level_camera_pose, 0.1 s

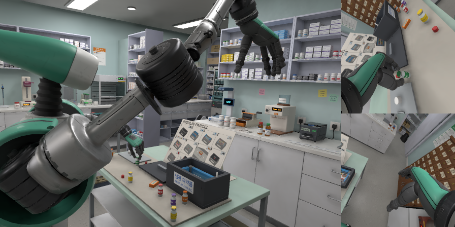R 237 -33 669, 0 100 0, 93 0 38, 96, tips 15 -12 123, 21 106 124, 4 106 125, -13 107 122, -28 104 102. L -177 460 1299, 19 96 18, -79 4 61, 15, tips 15 -25 124, 15 -68 126, 6 -44 74, -10 -41 66, -22 -39 60. Base. Camera 523, 1 15 99, 100 -4 0
R559492417500600500593500538096t500500500i500500500m500500500r500500500l500500500 L456615575519596518421504561015t500500500i500500500m500500500r500500500l500500500 B500500500

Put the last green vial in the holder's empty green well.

L456615575519596518421504561008t500495500i500506500l500500499
